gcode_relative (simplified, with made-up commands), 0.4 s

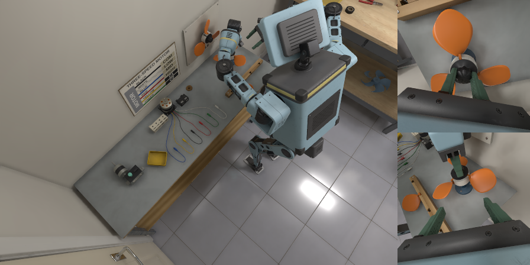R 535 -138 137, 24 68 -70, 94 -34 -1, 87. L 584 -5 112, 0 0 -100, 29 96 0, 32. Base. Camera -203 843 1406, 32 -22 -92, -62 -78 -3

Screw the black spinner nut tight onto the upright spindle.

T2 G91 G1 X-1.0 Y0.0 Z-0.1 A0.0 B-0.1 C-18.6 S0.0
